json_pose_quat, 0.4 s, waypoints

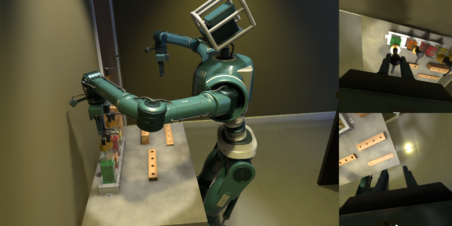R 341 -345 337, 1 0 -100, 1 -100 0, 40. L 526 240 295, 0 0 -100, 15 -99 0, 26. Base. Camera 168 1142 821, 8 -89 -45, -100 -8 -3
{"right": {"position": [0.341, -0.345, 0.337], "rotation": [0.002, 1.000, 0.003, 0.003], "gripper": 0.040}, "left": {"position": [0.526, 0.240, 0.295], "rotation": [0.001, 0.997, 0.073, -0.002], "gripper": 0.026}, "base": [0.000, 0.000, 0.000]}

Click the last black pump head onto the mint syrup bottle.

{"left": {"position": [0.527, 0.240, 0.284], "gripper": 0.016}}
